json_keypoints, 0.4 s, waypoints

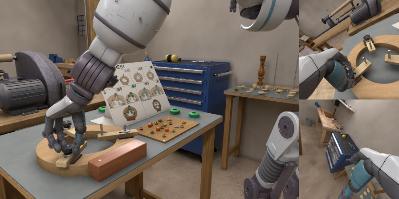R 599 54 573, 0 0 -100, 100 0 0, 119, tips 21 -14 152, 30 130 154, 6 130 155. L -251 868 80, 0 0 -100, -40 -92 -1, 31, tips 22 -31 152, 34 -83 154, 9 -83 154. Base. Camera -887 663 373, 97 -5 -24, -5 -100 0
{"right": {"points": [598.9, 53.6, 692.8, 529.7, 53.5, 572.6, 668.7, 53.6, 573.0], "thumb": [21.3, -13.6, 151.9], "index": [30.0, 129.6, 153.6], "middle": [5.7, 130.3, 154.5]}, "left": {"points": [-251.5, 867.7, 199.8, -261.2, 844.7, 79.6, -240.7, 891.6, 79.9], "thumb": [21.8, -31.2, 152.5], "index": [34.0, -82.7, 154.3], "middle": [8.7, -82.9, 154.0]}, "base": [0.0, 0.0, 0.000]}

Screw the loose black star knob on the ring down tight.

{"right": {"points": [598.9, 53.4, 693.0, 529.4, 53.4, 573.0, 668.4, 53.4, 573.0]}, "left": {"points": [-252.4, 867.1, 200.0, -263.0, 853.5, 79.9, -240.3, 881.6, 80.1], "thumb": [23.7, -51.6, 147.6], "index": [31.7, -70.9, 151.4], "middle": [8.8, -70.0, 150.0]}}
